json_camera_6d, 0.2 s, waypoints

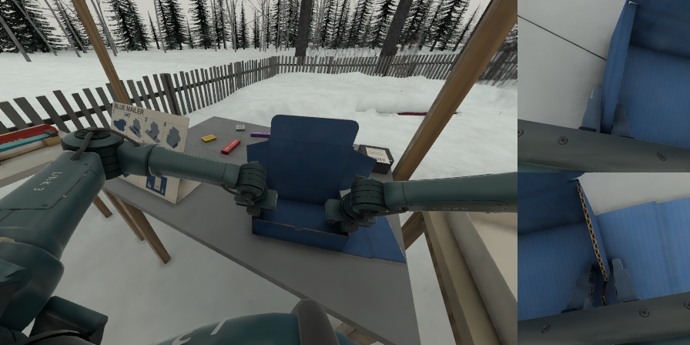R 242 153 531, 9 49 87, 98 12 -18, 24. L 2 118 561, 9 48 87, 97 14 -18, 9. Base. Head 14 37. Camera 462, 0 -80 -61
{"right": {"position": [0.242, 0.153, 0.531], "rotation": [0.195, -0.862, 0.469, 0.976, 0.125, -0.176], "gripper": 0.024}, "left": {"position": [0.002, 0.118, 0.561], "rotation": [0.214, -0.863, 0.458, 0.973, 0.144, -0.183], "gripper": 0.009}, "base": [0.000, 0.000, 0.000], "head": [0.251, 0.653]}

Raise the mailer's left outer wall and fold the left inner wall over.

{"right": {"position": [0.240, 0.157, 0.534], "rotation": [0.193, -0.862, 0.469, 0.977, 0.123, -0.175], "gripper": 0.030}, "left": {"position": [0.002, 0.126, 0.567], "rotation": [0.222, -0.854, 0.471, 0.970, 0.142, -0.200], "gripper": 0.004}, "base": [0.000, 0.000, 0.000], "head": [0.251, 0.653]}
